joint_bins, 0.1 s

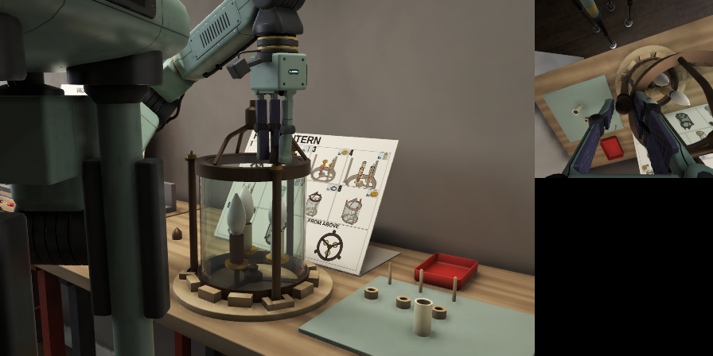R joints -6 112 48 112 50 116 105, 392 -268 276, 0 0 -100, 76 65 0, 30. Torso joints 609. Base. Camera -378 -348 367, 98 12 -18, 12 -99 0

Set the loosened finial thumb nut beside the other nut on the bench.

128 128 128 128 128 128 128 41 128 128 128 128
